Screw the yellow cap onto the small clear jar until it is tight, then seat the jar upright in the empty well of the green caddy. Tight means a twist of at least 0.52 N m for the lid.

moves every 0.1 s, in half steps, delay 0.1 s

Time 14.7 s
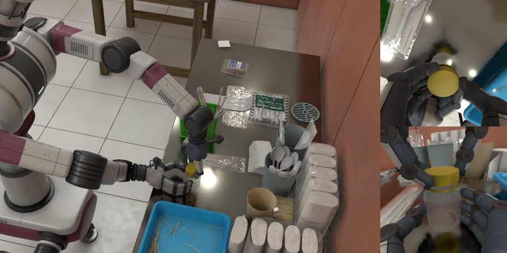C546 R513810487599510498498500400049t500465644i523534646m500533647r477531647e441743439 L518796486500600500518500402044t500531644i523484646m500470646r477478647e457711530

L501502498500594500500
L501502498500604500500
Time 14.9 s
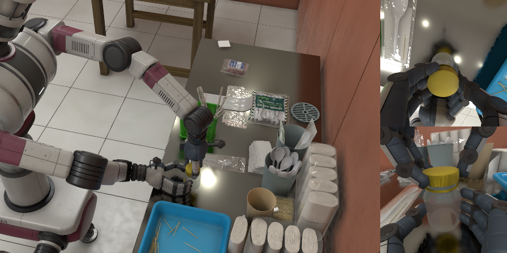C546 R513810487599510498498500400049t500465644i523534646m500532647r477531647e441743439 L518796486500600501485501401044t500531644i523484646m500470646r477478647e458712530

L500502498498606500500
L500502500498606500500
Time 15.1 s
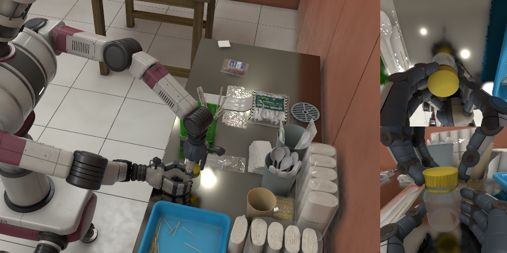C546 R513810487599510498498500400049t500465644i523534646m500532647r477531647e441743439 L518796485500600500449500414044t500531644i523484646m500470646r477478647e458712531

L500502500500606500500
L500502498500606500500
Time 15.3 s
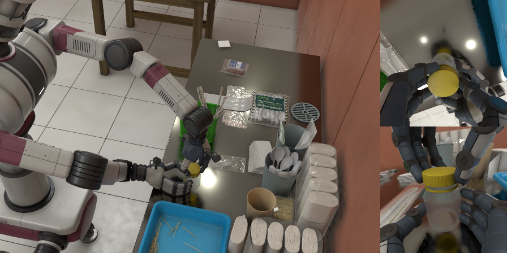C546 R513810487599510498498500400049t500465644i523534646m500532647r477531647e441743439 L518796485500600500420500440044t500531644i523484646m500470646r477478647e459712532

L500502500500606500500
L498502500498606500500e510506516
